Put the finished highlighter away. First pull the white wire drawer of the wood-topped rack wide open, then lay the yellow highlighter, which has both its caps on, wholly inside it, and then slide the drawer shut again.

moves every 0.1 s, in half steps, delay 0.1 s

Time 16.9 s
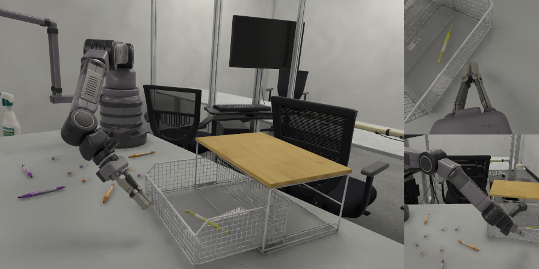C515 R472576392571567479472500404000

hold
hold
hold
R516500508
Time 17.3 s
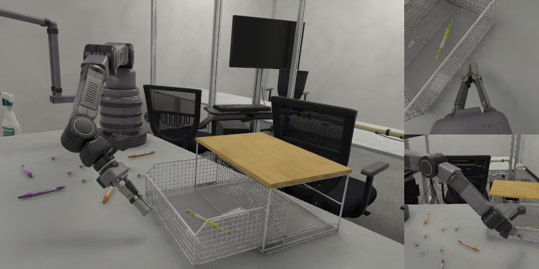C515 R472578392571567480473500404000

R533500517
R540500520
R543498520
R555500527
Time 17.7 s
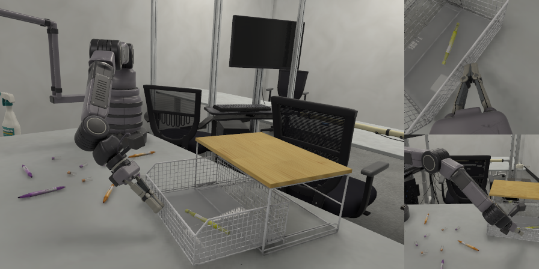C515 R479578396571567480473500404000

R569500533
R576500537
R578500538
R575500538
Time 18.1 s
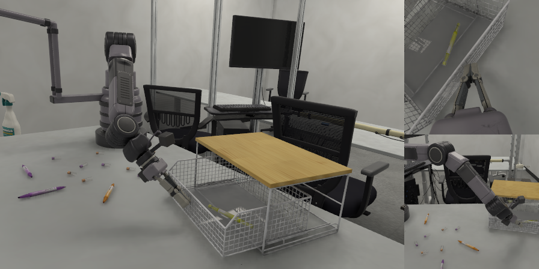C515 R494578403571567480473500404000

R569500536
R555500527
R539500519
R528500513
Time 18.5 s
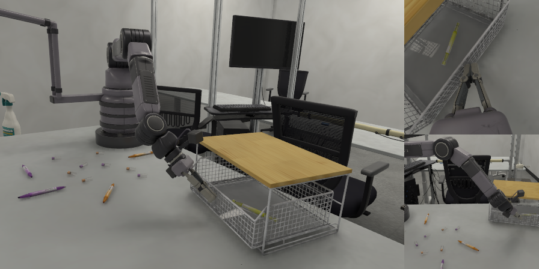C515 R507578410571567480473500404000

R524500512
R514500509
hold
hold
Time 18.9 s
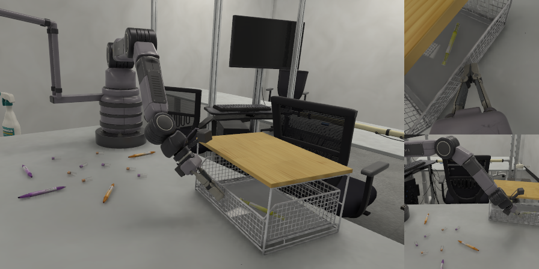C515 R511578412571567480473500404000

hold
R481492498
R460482495500500500540
R441464493500500500540
R430450494500500500540
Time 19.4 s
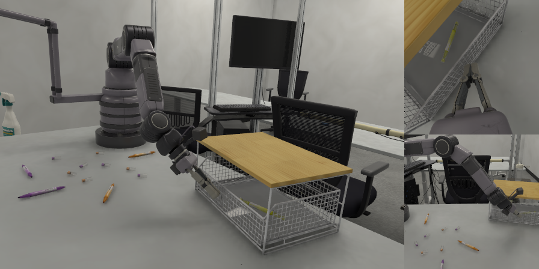C515 R507576411571567480473500404000

R425438493500500500540
R428434493500500500540
R437436495500500500540
R447440495500500500540
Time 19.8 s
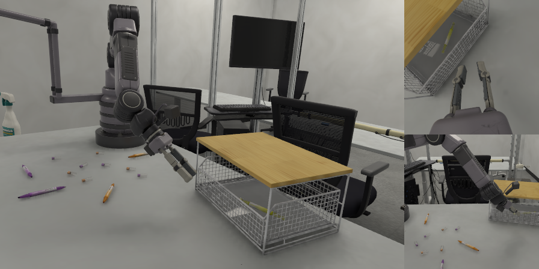C515 R491564410571567479473500404026

R463454495502500501540
R478472498502500501540
R490486500500500500540
hold
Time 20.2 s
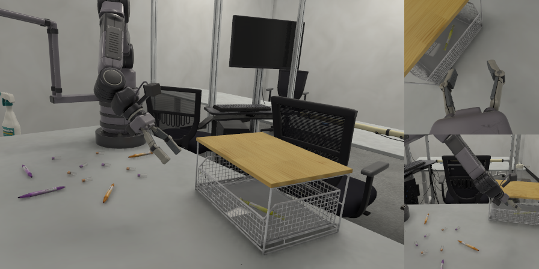C515 R483554409571567480473500404061

hold
hold
hold
R500500500
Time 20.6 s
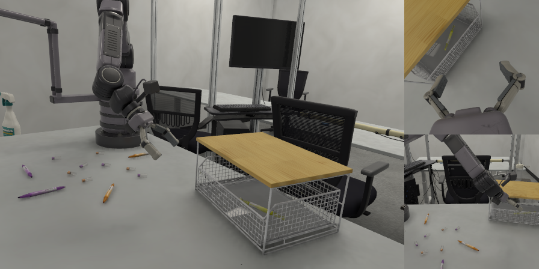C515 R482553409571567480473500404092

hold
hold
hold
hold
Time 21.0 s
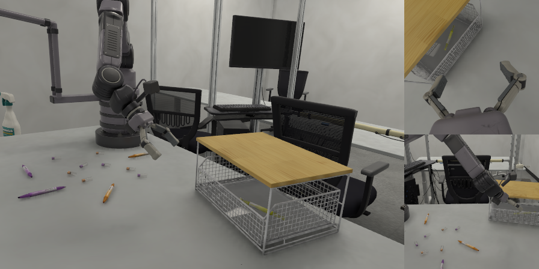C515 R482553409571567480473500404092

hold
hold
hold
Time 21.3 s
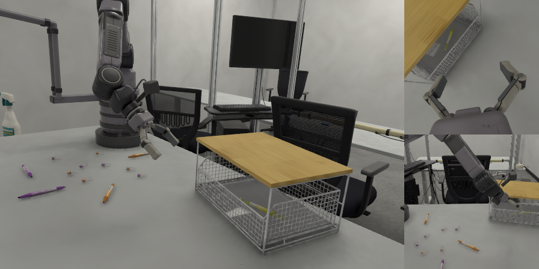C515 R482553409571567480473500404092

hold
hold
hold
hold
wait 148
done
